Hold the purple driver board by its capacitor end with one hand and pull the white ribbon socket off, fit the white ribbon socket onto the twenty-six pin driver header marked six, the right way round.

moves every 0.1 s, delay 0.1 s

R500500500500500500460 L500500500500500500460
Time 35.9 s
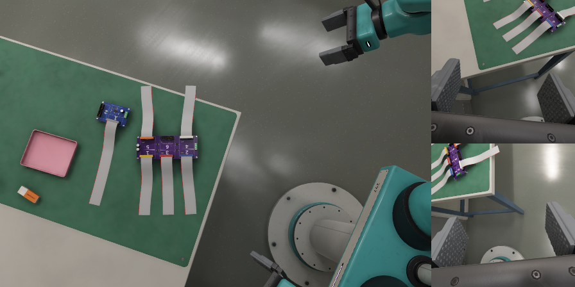C579 R565675343424565498519525595094 L512670214432560541563519576094

R493502497500497500460 L495503504500501500500
R481505492500492500461 L486506511500503499500
R468510487501487499500 L477511518500504499500
R460512483501483499500 L471514523500505499500
R455514481501481500500 L467516527499506498500
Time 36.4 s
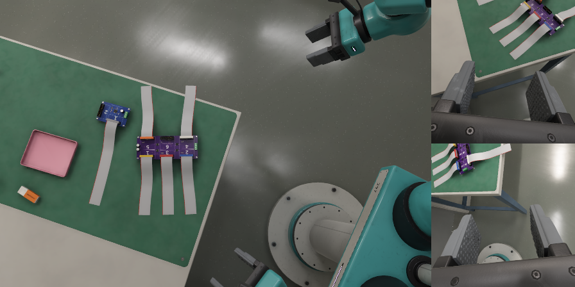C579 R555678339426566488505524597056 L505674220435561544566518573059

R455514480501481501500 L467515527500507498500
R455514480502481501500 L467516526500507498500
R456514480502480501500 L467516527500507498500
R456515479502480501500 L467516527500507498500
R456516479502481502500 L468516527500508499500
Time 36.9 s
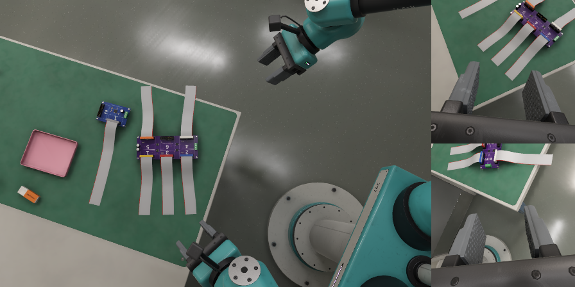C579 R530686328435566463469521593049 L487683235444564552576516563054

R457516479503480503500 L468517527500508499500
R458516480503480503500 L469517528500508498500
R458518479503480503500 L469517528500509497500
R459519479504479503500 L470517528500509498500
R460519478504478504500 L470518528500509498500
